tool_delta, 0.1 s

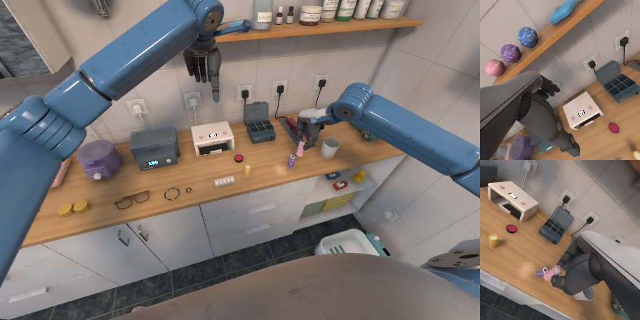R 262 519 605, 1 100 0, -28 0 96, 9, tips 21 46 176, 22 88 178, 10 63 89, -14 61 79, -31 59 72. L -104 318 687, 0 100 0, 28 0 -96, 136, tips 22 15 175, 30 -149 177, 6 -149 178, -18 -150 173, -40 -147 146. Camera 692, 0 72 70, 100 0 0

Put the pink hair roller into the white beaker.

R448513495500500500491t501513497i502488497m500500500r500500500l501499501 L500500500500500500500
